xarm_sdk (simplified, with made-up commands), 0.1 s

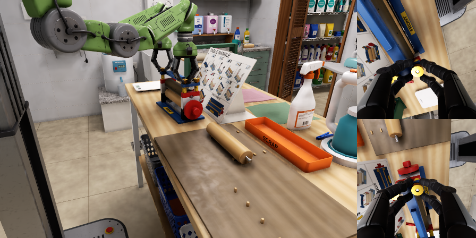R 530 11 193, 0 0 -100, -98 19 0, 12, tips 19 -14 147, 18 14 147, -18 16 146, -18 -16 147. L 521 260 191, 0 0 -100, -89 45 0, 13, tips 19 14 147, 18 -14 147, -18 -15 147, -18 16 146. Base. Camera 141 -877 443, 34 85 -40, 92 -38 -1
right.set_servo_cartesian([530.3, 10.8, 193.0, 179.8, 0.0, -100.8])
right.set_gripper_position(83)
right.move_thumb(18.5, -14.2, 146.7)
right.move_index(18.4, 14.1, 146.6)
right.move_middle(-18.4, 16.1, 146.4)
right.move_ring(-18.4, -16.0, 146.6)
left.set_servo_cartesian([520.6, 260.2, 190.9, 179.9, -0.3, -117.0])
left.set_gripper_position(87)
left.move_thumb(18.8, 14.5, 146.8)
left.move_index(18.4, -14.4, 146.5)
left.move_middle(-18.4, -15.1, 146.6)
left.move_ring(-18.4, 15.6, 146.5)
base.move(0.0, 0.0, 0.0)

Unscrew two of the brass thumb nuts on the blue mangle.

right.set_servo_cartesian([530.4, 11.3, 193.3, 179.7, 0.0, -128.8])
right.set_gripper_position(89)
right.move_thumb(18.1, -13.9, 146.3)
right.move_index(18.4, 15.0, 146.8)
right.move_middle(-18.4, 15.2, 146.3)
right.move_ring(-18.4, -14.9, 146.4)
left.set_servo_cartesian([520.5, 260.6, 191.0, 180.4, -0.3, -145.0])
left.set_gripper_position(92)
left.move_thumb(18.8, 14.4, 147.1)
left.move_index(18.4, -15.4, 146.6)
left.move_middle(-18.4, -14.4, 146.6)
left.move_ring(-18.4, 14.6, 146.5)
base.move(0.1, -0.1, 0.0)
